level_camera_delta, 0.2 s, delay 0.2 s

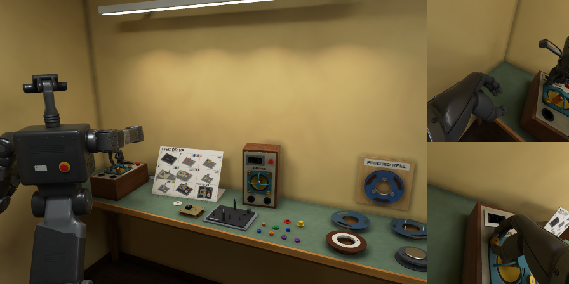R -643 680 2019, 0 100 1, 79 0 61, 14, tips 15 33 124, 24 61 125, 6 62 125, -10 43 56, -22 42 51. L -888 615 1845, 64 71 30, 42 0 -91, 29, tips 15 -25 124, 24 -68 125, 6 -69 126, -10 -40 66, -21 -39 60. Base. Camera 836, -1 26 96, 100 2 0

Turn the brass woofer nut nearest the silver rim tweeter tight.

R499500500500536500486t503514496i498492497m500494498r500500500l500500500 L499500500500500500501t500501500m500500500r500500499l500500500 B500500500
